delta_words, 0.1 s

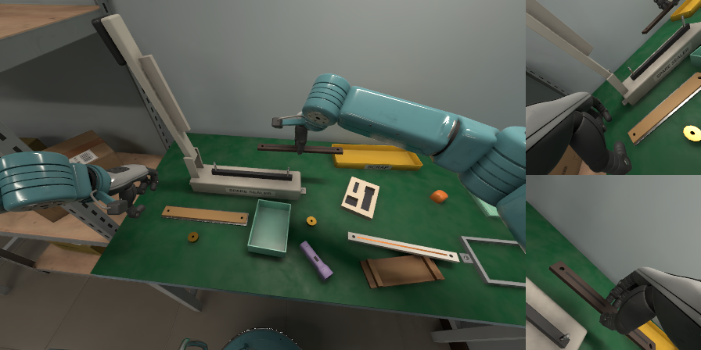R 106 375 442, 0 100 0, 9 0 100, 17, tips 15 29 124, 21 61 125, 4 62 125. L -277 404 275, 1 100 0, -10 0 -99, 27, tips 17 -18 107, 17 -75 108, 7 -44 74. Base. Camera 512, 0 75 66, 100 0 0

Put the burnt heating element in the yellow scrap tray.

R right 53 down 3 away 15 tipaway 0 close 15t501511497i499492498m500496499 L right 0 close 1t500500500i500500500m500500499 B500500500
